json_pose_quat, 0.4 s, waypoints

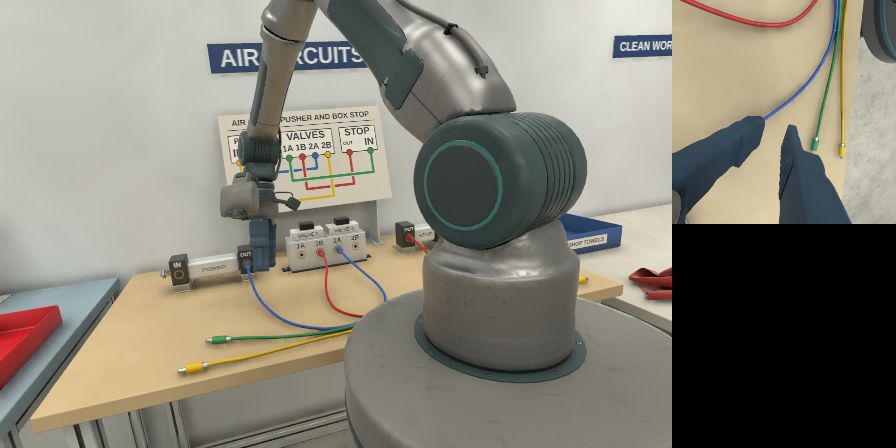R 419 317 968, -28 5 -96, -94 18 28, 24. Base. Camera -332 178 1230, 97 -3 -24, -5 -100 -8
{"arm": {"position": [0.419, 0.317, 0.968], "rotation": [0.092, 0.633, -0.761, -0.109], "gripper": 0.024}, "base": [0.000, 0.000, 0.000]}

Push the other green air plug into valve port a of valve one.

{"arm": {"position": [0.343, 0.431, 0.943], "rotation": [0.124, 0.747, -0.645, -0.106]}}
